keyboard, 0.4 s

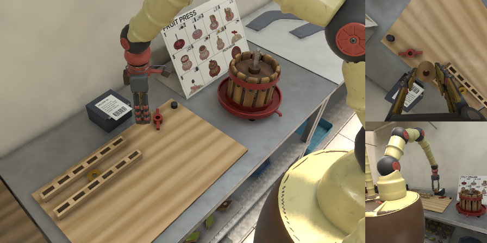R -122 760 767, -1 100 0, 5 0 -100, 52. Base. Camera 884, 1 72 69, 100 -1 0

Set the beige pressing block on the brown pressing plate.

> d88 r66 w44 x10
